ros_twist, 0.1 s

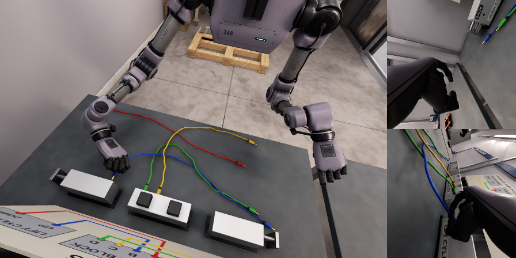R 583 -342 50, 65 11 -75, 13 96 25, 2, tips 15 34 108, 22 57 110, 5 45 63, -12 43 56, -28 40 50. L 434 384 164, 16 59 -79, -99 8 -14, 11, tips 16 -28 109, 23 -65 109, 5 -43 74, -11 -40 66, -27 -38 60. Base. Camera 780 -50 700, -60 -8 -79, -24 97 9

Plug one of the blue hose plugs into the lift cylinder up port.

right_twist: {linear: {x: 0.007, y: -0.001, z: 0.000}, angular: {x: 0.00, y: 0.00, z: 0.00}}
right_gripper: {position: 0.000}
right_thumb: {thumb_x: -0.007, thumb_y: -0.026, thumb_z: 0.015}
right_index: {index_x: 0.000, index_y: 0.025, index_z: 0.015}
right_middle: {middle_x: 0.000, middle_y: 0.000, middle_z: 0.000}
right_ring: {ring_x: 0.000, ring_y: 0.000, ring_z: 0.000}
right_little: {little_x: 0.000, little_y: 0.000, little_z: 0.000}
left_twist: {linear: {x: 0.000, y: 0.000, z: 0.000}, angular: {x: 0.00, y: 0.00, z: 0.00}}
left_gripper: {position: 0.011}
left_thumb: {thumb_x: 0.000, thumb_y: 0.000, thumb_z: 0.000}
left_index: {index_x: 0.000, index_y: 0.000, index_z: 0.000}
left_middle: {middle_x: 0.000, middle_y: 0.000, middle_z: 0.000}
left_ring: {ring_x: 0.000, ring_y: 0.000, ring_z: 0.000}
left_little: {little_x: 0.000, little_y: 0.000, little_z: 0.000}
cmd_vel: {linear: {x: 0.000, y: 0.000}, angular: {z: 0.00}}
